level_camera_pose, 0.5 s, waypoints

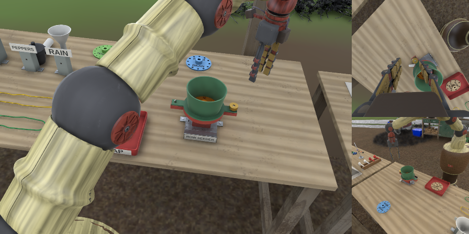R 293 564 782, -1 100 1, -67 0 -74, 53. Camera 829, 4 71 71, 100 -5 0
R573641446499600501433500426053

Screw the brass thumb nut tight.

R574639446500600499434499425089
